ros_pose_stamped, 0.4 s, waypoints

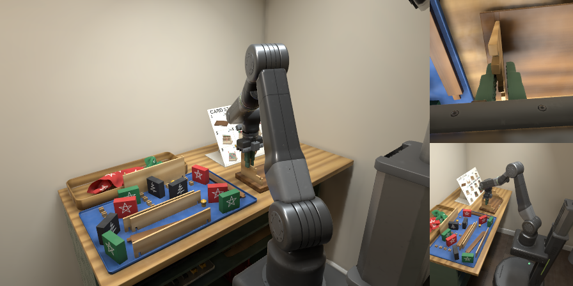R 516 -273 90, 1 0 -100, -7 -100 0, 13. Base. Camera -268 495 618, 75 -56 -36, -60 -80 -2
pose: {position: {x: 0.5160, y: -0.2734, z: 0.0895}, orientation: {x: 0.999, y: -0.037, z: 0.003, w: 0.001}}
gripper: {position: 0.0126}
base: {forward: 0.0000, left: 0.0000, turn_left: 0.000}

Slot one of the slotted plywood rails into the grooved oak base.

pose: {position: {x: 0.5135, y: -0.2653, z: 0.1557}, orientation: {x: 0.999, y: -0.053, z: 0.003, w: 0.001}}
base: {forward: -0.0001, left: 0.0001, turn_left: 0.001}
